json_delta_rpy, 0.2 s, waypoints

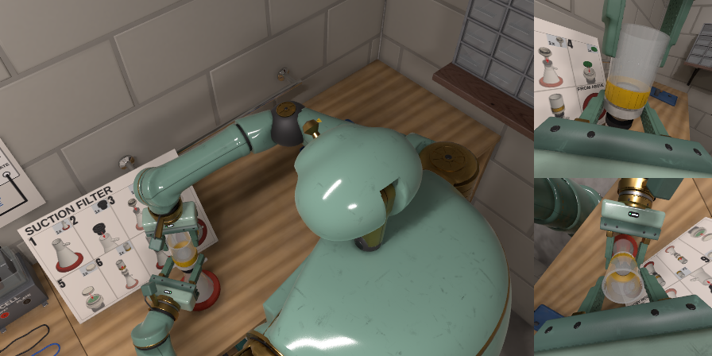R 462 74 246, 0 0 -100, 64 76 0, 58. L 465 67 169, 44 -90 1, -90 -44 0, 57. Camera -132 327 1187, 47 -43 -77, -73 -68 -7

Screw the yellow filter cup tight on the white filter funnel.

{"right": {"position": {"x": 1.1, "y": 1.3, "z": 0.5}, "rotation": {"roll": 0.4, "pitch": -0.4, "yaw": 0.2}, "grip": 0.63}, "left": {"position": {"x": -0.5, "y": 0.0, "z": -6.0}, "rotation": {"roll": 0.7, "pitch": 0.3, "yaw": -0.2}, "grip": 0.43}}
